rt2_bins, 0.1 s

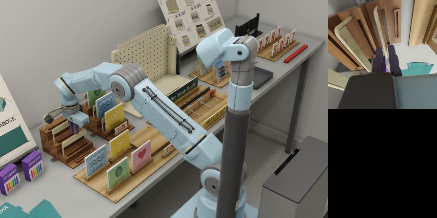R 717 24 973, 0 1 -100, -100 0 0, 12. Base. Camera -451 921 2017, 52 -65 -55, -78 -63 1

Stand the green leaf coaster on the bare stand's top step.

0 115 129 134 128 128 128 149 128 128 128
